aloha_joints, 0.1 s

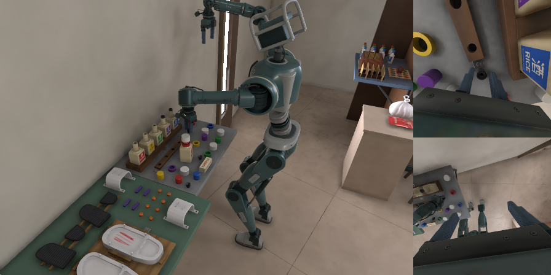R joints 141 27 -128 65 -47 101 -153, 505 -237 463, 0 0 -100, 0 -100 0, 110. L joints 89 25 -118 90 -91 62 -54, 466 114 26, 0 1 -100, 87 -49 0, 34. Torso joints 414. Base. Camera -225 1368 985, 34 -74 -58, -91 -42 1
[1.557, 0.440, -2.056, 1.575, -1.592, 1.086, -0.934, 0.31, 2.457, 0.475, -2.231, 1.139, -0.819, 1.762, -2.670, 1.00, 0.414, 0.000, 0.000, 0.000]

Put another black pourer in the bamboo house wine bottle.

[1.557, 0.441, -2.056, 1.576, -1.592, 1.086, -0.933, 0.00, 2.457, 0.476, -2.231, 1.139, -0.819, 1.762, -2.670, 1.00, 0.414, 0.000, 0.000, 0.000]
